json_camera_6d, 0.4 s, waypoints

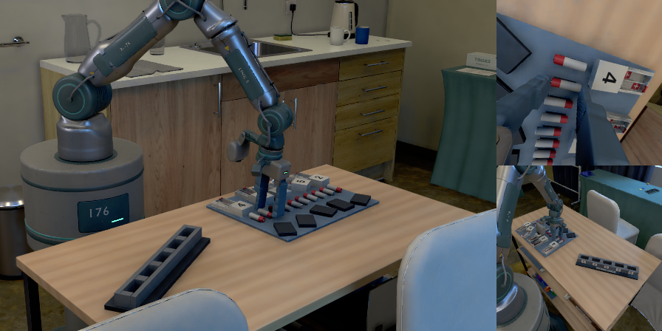R 36 107 1774, -13 90 42, -70 -38 60, 48. Base. Camera 697, 2 -95 -32
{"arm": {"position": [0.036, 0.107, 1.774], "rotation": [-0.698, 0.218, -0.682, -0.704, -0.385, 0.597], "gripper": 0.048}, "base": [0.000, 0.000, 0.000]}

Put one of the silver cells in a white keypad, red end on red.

{"arm": {"position": [0.037, 0.102, 1.773], "rotation": [-0.703, 0.208, -0.680, -0.697, -0.390, 0.602], "gripper": 0.045}, "base": [0.000, 0.000, 0.000]}
